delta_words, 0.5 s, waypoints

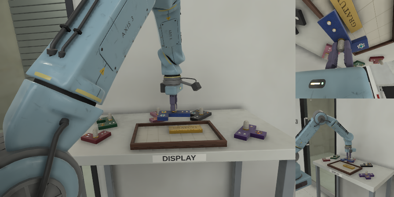R 85 191 640, 0 100 0, -41 0 -91, 16. Camera 284, -1 23 97, 100 6 0

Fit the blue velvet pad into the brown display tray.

R left 6 down 26 ccw 8 close 10
